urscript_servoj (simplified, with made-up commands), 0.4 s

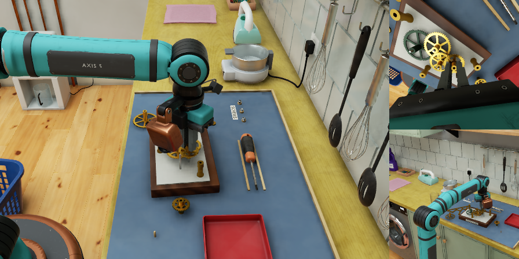R joints 0 1 93 0 86 129, 669 -1 105, 0 0 -100, 78 -63 0, 12. Camera 654 -714 694, 3 79 -61, 100 -4 1
servoj([0.0013, 0.0171, 1.6222, 0.0005, 1.5025, 2.2480])
rq_move(227)

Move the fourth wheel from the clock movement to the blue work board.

servoj([0.0210, 0.0433, 1.5156, 0.0008, 1.5837, 2.2284])
rq_move(235)
